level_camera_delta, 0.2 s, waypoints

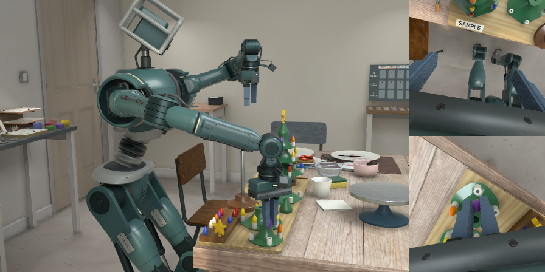R 169 451 1196, 0 100 1, -89 0 -45, 12. L 177 190 1817, -1 100 0, -31 -1 -95, 110. Base. Camera 535, 0 18 98, 100 2 0

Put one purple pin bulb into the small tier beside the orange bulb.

R503513497500500500496 L500500500
